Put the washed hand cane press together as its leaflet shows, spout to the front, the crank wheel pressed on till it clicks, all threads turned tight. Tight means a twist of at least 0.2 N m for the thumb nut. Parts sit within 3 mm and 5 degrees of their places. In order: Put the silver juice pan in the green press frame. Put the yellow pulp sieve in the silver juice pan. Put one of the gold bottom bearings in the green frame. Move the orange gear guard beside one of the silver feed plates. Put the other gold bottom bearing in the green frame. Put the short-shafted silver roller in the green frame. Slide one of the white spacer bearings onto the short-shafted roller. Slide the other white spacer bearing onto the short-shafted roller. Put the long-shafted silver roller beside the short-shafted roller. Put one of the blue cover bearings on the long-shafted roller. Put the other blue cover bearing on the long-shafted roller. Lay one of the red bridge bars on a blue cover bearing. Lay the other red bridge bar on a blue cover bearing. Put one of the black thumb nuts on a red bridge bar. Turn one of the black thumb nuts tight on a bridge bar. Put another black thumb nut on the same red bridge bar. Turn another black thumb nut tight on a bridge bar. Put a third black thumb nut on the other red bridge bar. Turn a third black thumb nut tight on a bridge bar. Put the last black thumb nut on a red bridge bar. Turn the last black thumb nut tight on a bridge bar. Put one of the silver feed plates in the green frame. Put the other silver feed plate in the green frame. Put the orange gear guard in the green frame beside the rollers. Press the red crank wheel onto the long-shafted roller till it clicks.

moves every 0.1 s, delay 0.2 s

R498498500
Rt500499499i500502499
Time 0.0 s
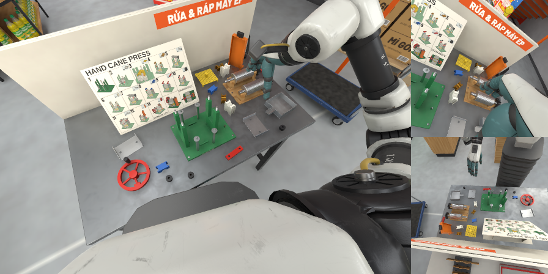C561 R540593347500600500474500597096t515488623i521606624m504606625r487607622l472604602e605585291

Rt500492497i500509496m500505498r500503499
R499499499t498485492i500514492m500514492r500510495l499505497
Rt499480487i500521486m500517489r500514491l499511492
Rt500483487i500519485m500516488r500520485l498518484
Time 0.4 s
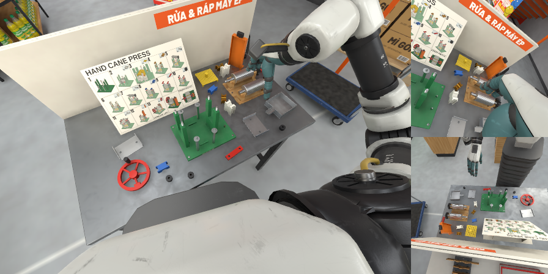C561 R540593348500600500474500597096t515484622i521608623m504609624r487608621l472604602e605585292

Rt501489490m500511490l499514487
Rm500508493r500510491
Rl499505495
Rt500501500i500499501m500500501r500499501l500501499
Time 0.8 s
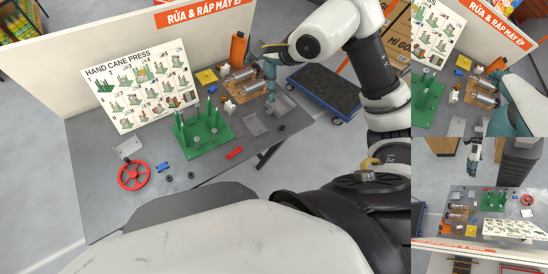C561 R540593347500600500474500597096t515464608i521629608m504627611r487628607l470621588e606585291

R490491501500502505500t500509507i500488509m500488509r500489510l502495505
R479480502499504514500t500511509i500497502m500499501r500494506l501497503
R472474503498506521500t500514509i500492504m500496501r500495504l501497504
R469472504497507523500t500501501i500496503m500495504r500496503l501497503
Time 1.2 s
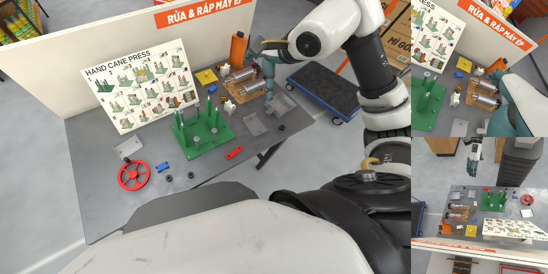C561 R537591348494600500476499597096t515468610i521624612m504624614r487625610l471620589e604586292

R469473504496508525500i500498503m500496504
R470474504495508526500t500496498i500499502m500497504l500497503
R473477504495508526500t501500500i500498502m500498502
R474479504494508527500t500503502
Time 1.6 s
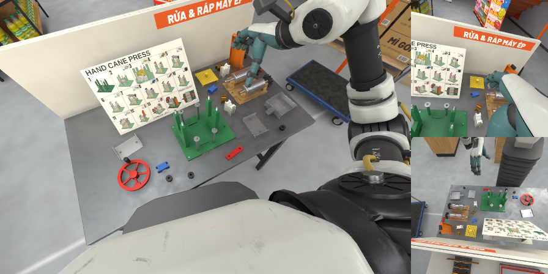C561 R523579349459591497488498599096t515473614i521620615m504621616r487620614l472615594e599588298

R477481505493508527500t500509504i500494503m500496501
R478483506493508526500t501523508i500486505m500491502
R480486506492508526500t500500501i500501500m500499500
R481487506491507526500t500494498i500504498m500502500
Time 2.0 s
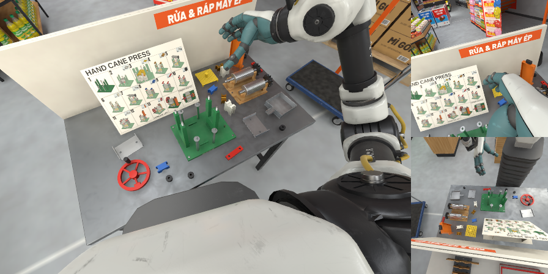C561 R512570352426567496500506600096t515478617i521616618m504618618r487619615l471616594e596591299

R483489506491507526500i500508497
R484490506491507526500
R486491507491506526500
R487493508490506526500
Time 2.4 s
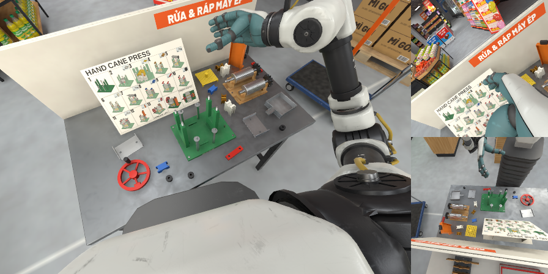C561 R503564355406533499506521598096t515477617i521617617m504618618r487619615l471616594e594596296

R489494508490506525500
R490495508490505525500
R490496509489504526500
R491496509489504526500
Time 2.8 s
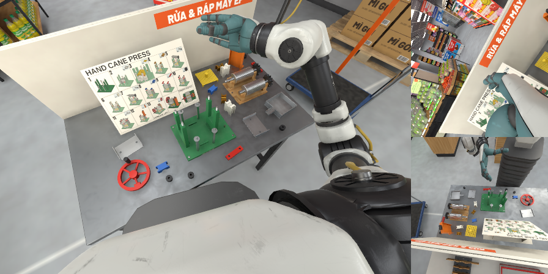C561 R498559359400494505503537593096t515476616i521618617m504618618r487619615l471616594e589604292

R492497509489505526500
R494497510489504526500
R495498510489503526500
R495498511489503525500
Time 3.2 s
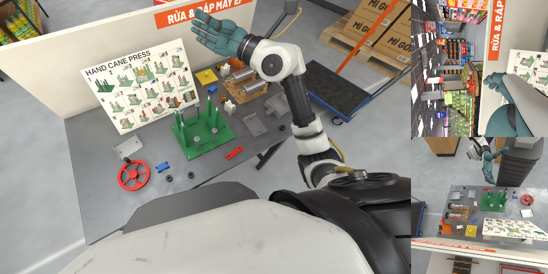C561 R495557364411458515490552585096t515476616i521618617m504618618r487619615l471616594e578614288

R496499511489503526500
R497499511489503526500
R499499511489502526500
R500500512489502526500
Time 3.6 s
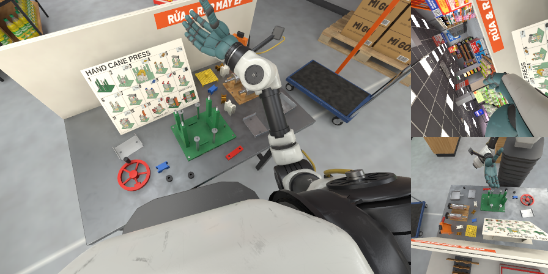C561 R495556370434430528472558576096t515476616i521618617m504618618r487619615l471616594e564623283

R500501512490502526500
R501500513490501526500
R502501513490501526500
R504501513491502527500
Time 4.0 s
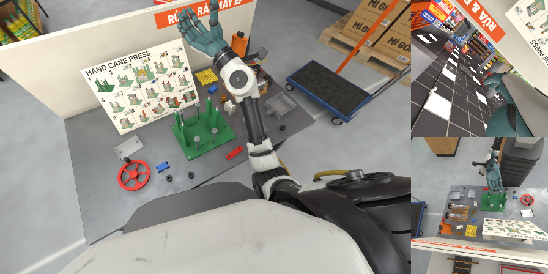C561 R497556376466416543451554568096t515476616i521618617m504618618r487619615l471616594e549627279

R504501513491502527500
R505501513491501526500
R507501514492501527500e470495500
R506502512493501522500e470494499
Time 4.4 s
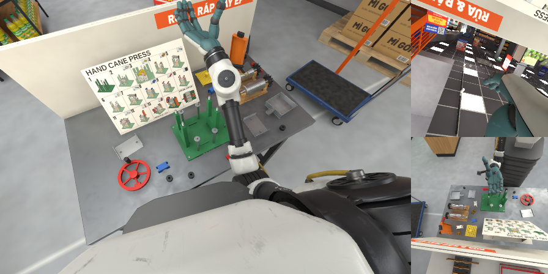C561 R500557383502417555433540562096t515476616i521618617m504618618r487619615l471616594e534627277

R502501506496501512500e482496498
hold
hold
R499499498
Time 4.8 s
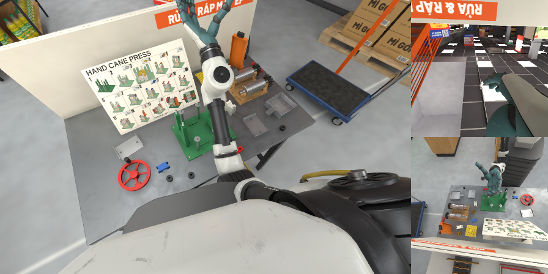C561 R504558387523425562425526560096t515476616i521618617m504618618r487619615l471616594e524625276

hold
R506501503499502502500
R519504509497505506500e513501507
R532508514495507511500
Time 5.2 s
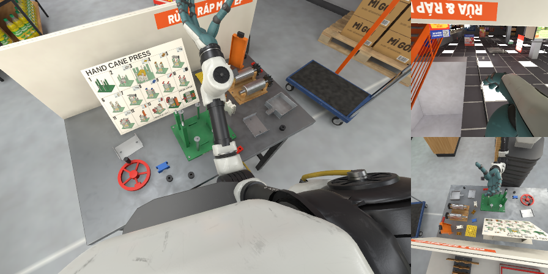C561 R504558388524425562425526561096t515476616i521618617m504618618r487619615l471616594e523625276

R541512518494509515500
R546515519493510518500
R548517518493511520500
R548519517493511522500
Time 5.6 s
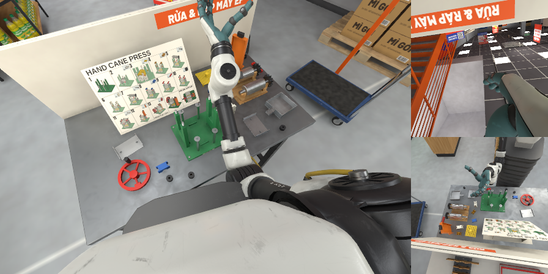C561 R520563395544436563428518567096t515476616i521618617m504618618r487619615l471616594e530625280

R548522516494510524500
R547524514494510525500
R546526512495510526500
R543527510496510527500
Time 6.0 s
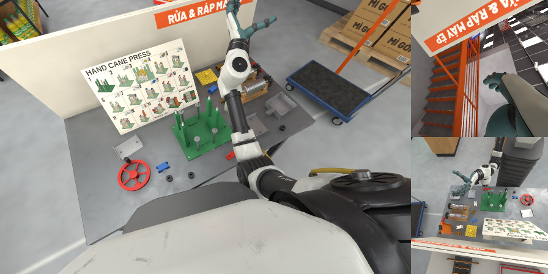C561 R543574403570461560436502577096t515476616i521618617m504618618r487619615l471616594e538624286

R540528508497510527500
R537528506498509526500
R534529504498510526500
R532529503499511526500
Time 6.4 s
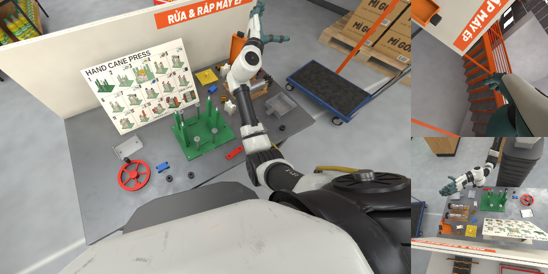C561 R562588407587496549451484586096t515476616i521618617m504618618r487619615l471616594e544621291

R529530502500511525500
R527530500500511525500
R525530498501511525500
R523529497502512525500
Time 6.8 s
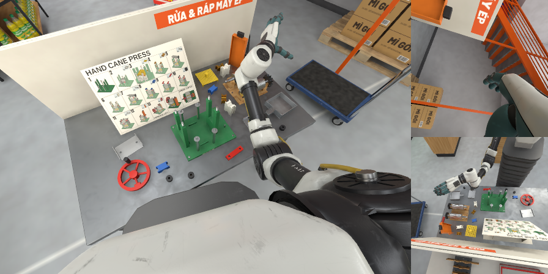C561 R576603408588531535474470592096t515476616i521618617m504618618r487619615l471616594e549619295

R521530497502513525500
R518528496502513523500
R516528495502514523500
R514528494502515523500
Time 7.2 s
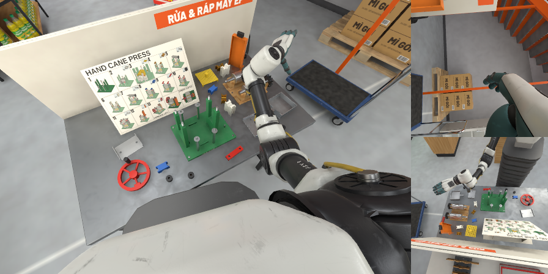C561 R586618407575562521504464593096t515476616i521618617m504618618r487619615l471616594e553616297

R513528493502516522500
R511526492503516521500
R509526491503516521500
R508526490503517521500
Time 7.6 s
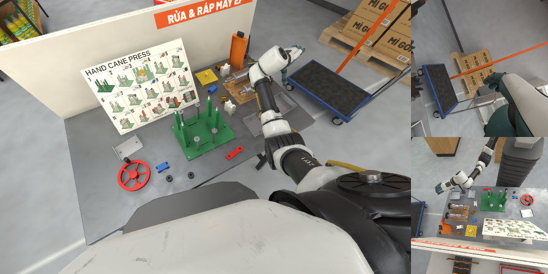C561 R592632404553584508538468587096t515476616i521618617m504618618r487619615l471616594e557614300

R506525490503518520500
R504524490502519519500
R504523490502519519500
R503520491502518517500
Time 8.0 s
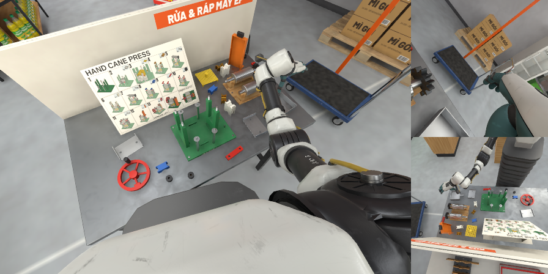C561 R594645400525597501567481572096t515476616i521618617m504618618r487619615l471616594e559612302

R501517491501516514500
R499510493501511509500
R499503496
hold
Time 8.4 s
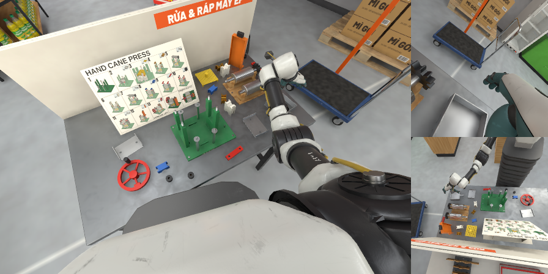C561 R594655397502600500586499552096t515476616i521618617m504618618r487619615l471616594e561610303

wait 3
R499497499
R499496498
R499496498
hold
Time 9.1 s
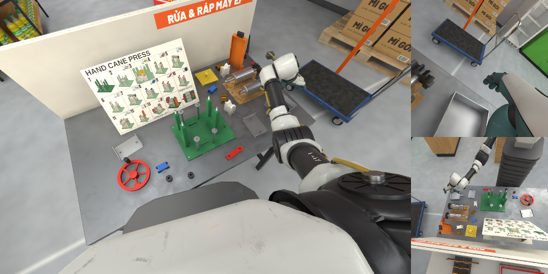C561 R594655397501600500587499550096t515476616i521618617m504618618r487619615l471616594e561610303

hold
R500510499
R500523499500500501500
R499530498
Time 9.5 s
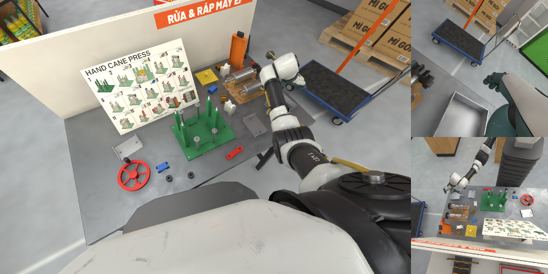C561 R594655397501600500587499550096t515476616i521618617m504618618r487619615l471616594e561610303

R500530499
R499528498
R499522498
R499512498
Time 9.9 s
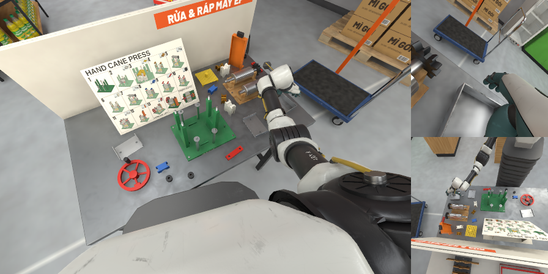C561 R594669396500600500587501550096t515476616i521618617m504618618r487619615l471616594e559609304

hold
hold
hold
Rt500502501i500493504m500494504r500493504l501494505
Rt500512507i500487508m500488507r500486507l501489508
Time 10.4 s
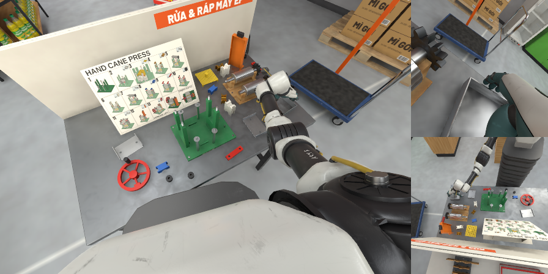C561 R594674396500600500587500550096t515476616i521618617m504618618r487619615l471616594e557609306

Rm500488506l500489508
Rt500510505i500488505m500488504r500488503l500492505
Rt500512504i500495502m500499500r500501500
Rt500532506i500487503m500496500r500499500
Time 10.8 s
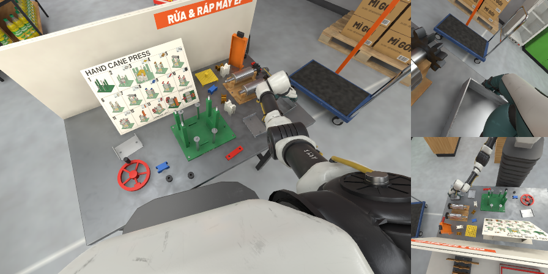C561 R594674396500600500587500550096t515481621i521609623m504608624r487609620l472605602e557609306

Rt501552504i499479504m500492500r500492502
Rt501556502i499473505m500487501r501494502
Ri499472505m500485501r501493502
hold
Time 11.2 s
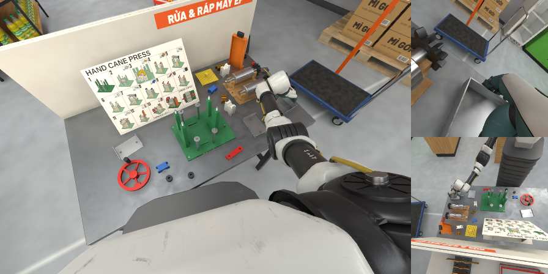C561 R594674396499600500587500550096t515486622i521608623m504608624r487609620l472602603e558609306

Rr501492502
Rt501552501
R500498499
R500490499
R500480499
R500471500
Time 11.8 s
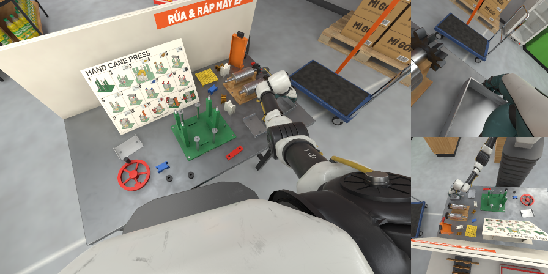C561 R594674396499600500587501550096t516486622i521609623m504609624r487610620l472602603e558608306

R500468499
R500478498t499551501
hold
hold
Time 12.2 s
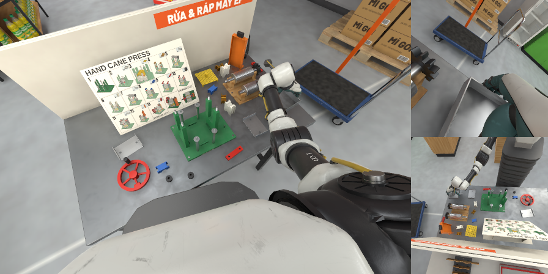C561 R594663396500600500587500550096t516486622i521609623m504609624r487610620l472602603e560610303

hold
R490487499
R481477498
R473467497501501500500t498551501i500471505m501484501
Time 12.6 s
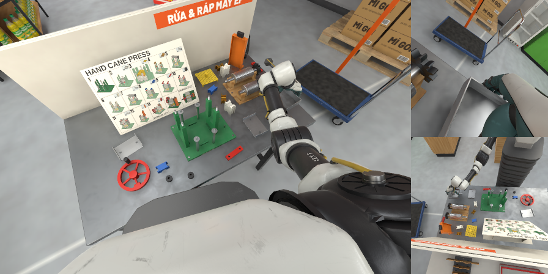C561 R594663396500600500587500550096t516486622i521609623m504609624r487610620l472602603e560610303

R468461496
R464457497
R462456497500501500500
R462455497501502500500
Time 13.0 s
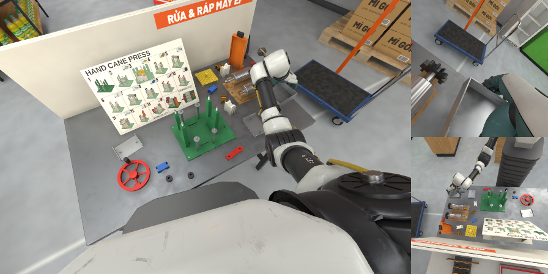C561 R582649395500600501587500549096t515486622i521608623m504609624r487610620l472602603e556612302

R462455497
R463455497500501501500
R464457497501501501500
R469463497t499550502m500483502r501491502
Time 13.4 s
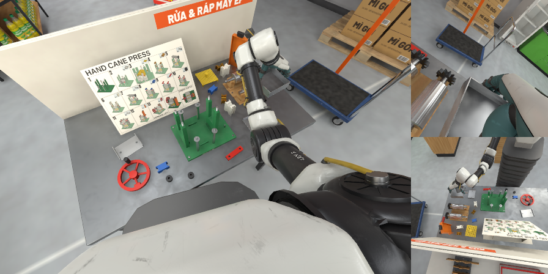C561 R566631394499600503588499547096t515486622i521608623m504609624r488610620l472602603e546611305

R476472498
R487483499
hold
hold
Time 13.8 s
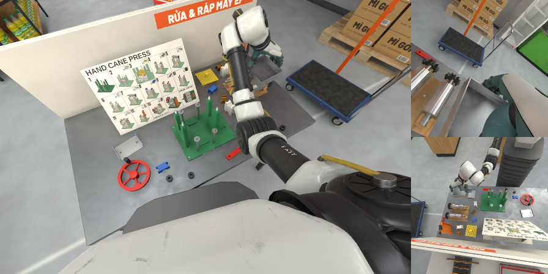C561 R554617394499600504589499547096t515486622i521608623m504608624r488609620l472602603e536607309

R499497498500501500500
hold
B500499501
B498498504
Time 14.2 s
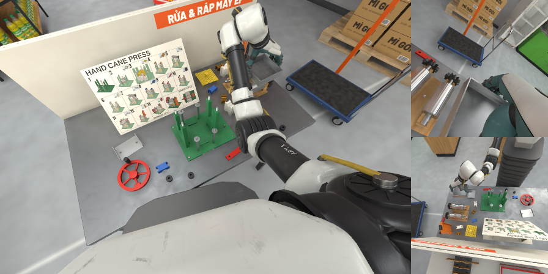C561 R554617394499600504589499546096t515486622i521608623m504608624r488609620l472602603e535606309

R500498499 B496495508
B494492513
B492489517
B490487521
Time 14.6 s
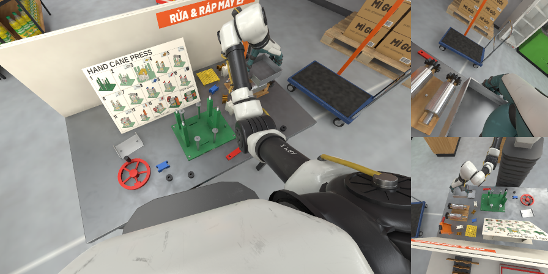C561 R554617393499600503589499546096t515486622i521608623m504608624r488609620l472602603e536606309

B488484526
Rt499549502i499473505r500492502 B486482530
B485479533
B484477537
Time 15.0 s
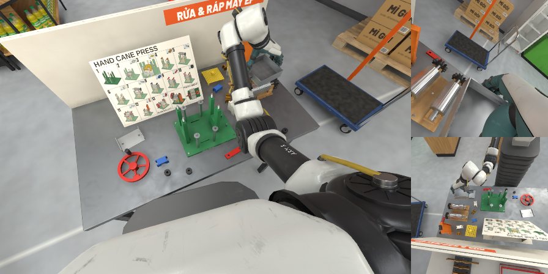C561 R554617393499600503589499546096t515486622i521608623m504608624r488609620l472602603e536606309

B482475541
B480473544
B478470548
B478468550
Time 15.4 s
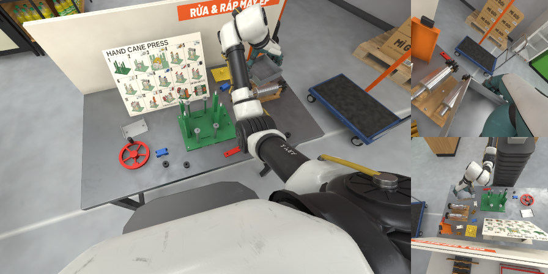C561 R554617394499600503589499546096t515486622i521608623m504608624r487609620l472602603e535606309

B477467552
B476465555
B474463558
B474463559
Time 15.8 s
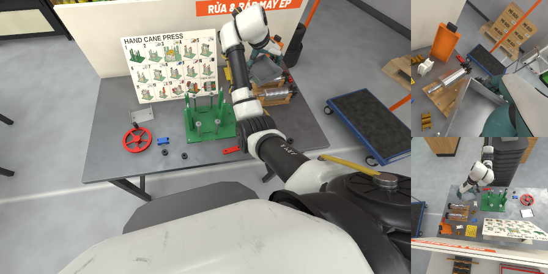C561 R554617394499600503589499546096t515486622i521608623m504608624r487609620l472602603e535606310

B473461561
B473460563
B472460563
B472459565
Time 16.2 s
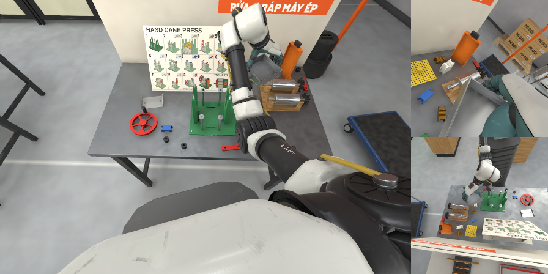C561 R554617394499600503589499546096t515486622i521608623m504608624r487609620l472602603e535606310

B472459566
B472459565
R499497499 B471459565
Rt499548502i500472505r501491502 B472459564
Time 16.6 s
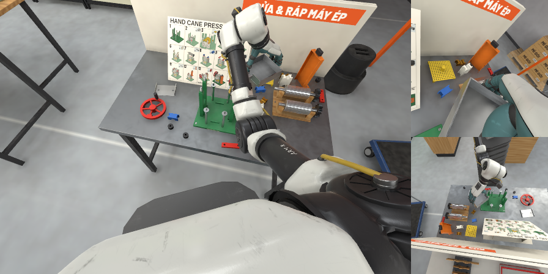C561 R554617394499600503589499546096t515486622i521608623m504608624r487609620l472602603e535606310

B472459564
B472459564
B473461562
B474462561
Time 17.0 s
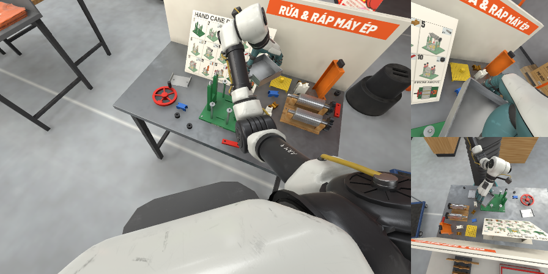C561 R554617394499600503589499546096t515486622i521608623m504608624r488609620l472602603e535606310

B474463559
B475464556
B476466554
B477467552
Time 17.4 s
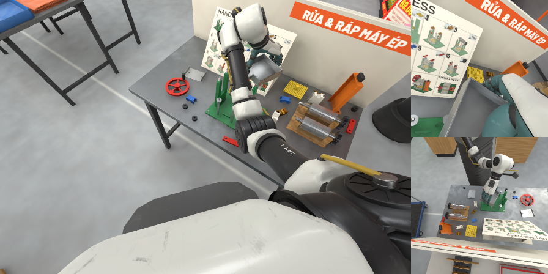C561 R554617394499600503589499546096t515486622i521608623m504608624r488609620l472602603e535606310

Rt500547503 B479470548
B480472545
B481473543
B482475539
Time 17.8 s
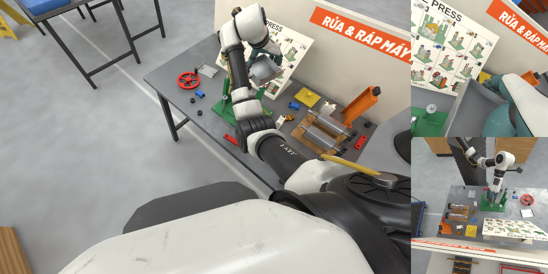C561 R554617394499600504589499546096t515485622i521608623m504608624r488609620l472602603e534606310

B484479535
B486481532
B488483527
B489485523
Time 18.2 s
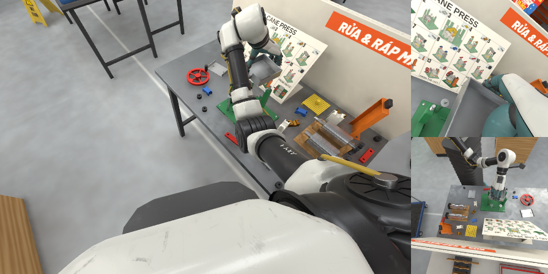C561 R554617394499600504589499546096t515485622i521608623m504608624r488609620l472602603e534606310

B491488519
B493491515
B495494510
B497496506
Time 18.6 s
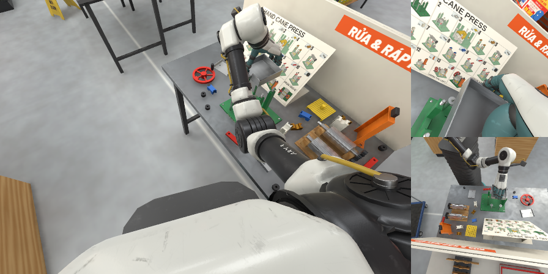C561 R554617394499600503589499546096t515485622i521608623m504608624r488609620l472602603e534606309

hold
hold
R497509495497497500500
R494521491494495499500t499546503m500483502r500491503
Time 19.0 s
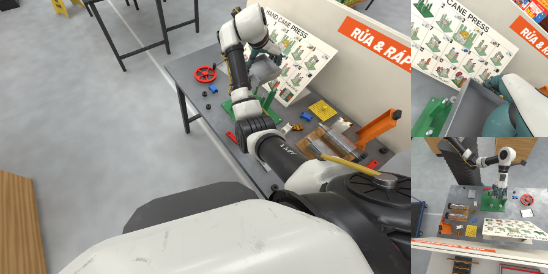C561 R554617394499600503589499546096t515485622i521608623m504608624r488609620l472602603e535606309

R496530492
R499532496499499500500
R499530498i499473505r501489503
R499523499
